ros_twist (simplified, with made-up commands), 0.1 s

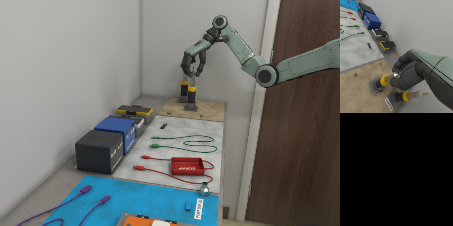R 752 -187 184, 4 -2 -100, 79 61 2, 21, tips 20 35 149, 31 75 150, 8 75 149, -14 52 68. Camera 408 1090 461, 32 -88 -35, -94 -35 4

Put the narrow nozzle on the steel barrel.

twist: {linear: {x: 0.000, y: 0.000, z: 0.000}, angular: {x: 0.00, y: 0.00, z: 0.00}}
gripper: {position: 0.026}
thumb: {thumb_x: 0.001, thumb_y: -0.012, thumb_z: 0.000}
index: {index_x: 0.000, index_y: 0.000, index_z: 0.000}
middle: {middle_x: 0.000, middle_y: 0.000, middle_z: 0.000}
ring: {ring_x: 0.000, ring_y: 0.000, ring_z: 0.000}
